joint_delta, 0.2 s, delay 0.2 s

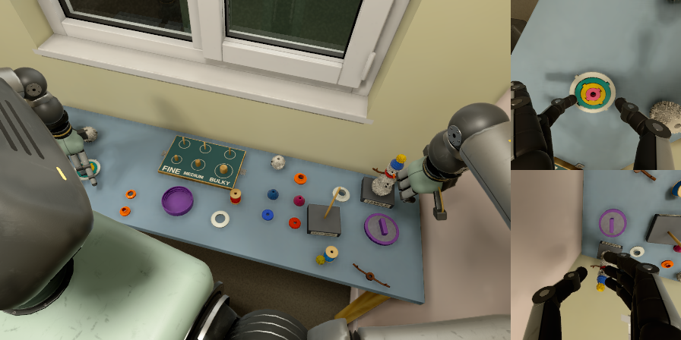R joints 124 64 -122 104 -75 -6 13, 578 -438 256, 35 -15 -93, -35 89 -28, 25, tips 0 -22 145, 23 20 147, 0 20 147, -23 20 147. L joints 98 83 -122 106 -66 -6 -21, 391 493 39, 1 0 -100, 67 74 0, 58, tips 0 39 145, 23 -100 131, 0 -37 147, -23 -98 133. Torso joints 698. Camera 50 -213 874, 54 20 -82, 40 -91 5

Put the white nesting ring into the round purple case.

R500500500500500500500501t500499500i500500500m500500500r500500500 L506506514507480502569509t500504500i500498498m500495500r500496496
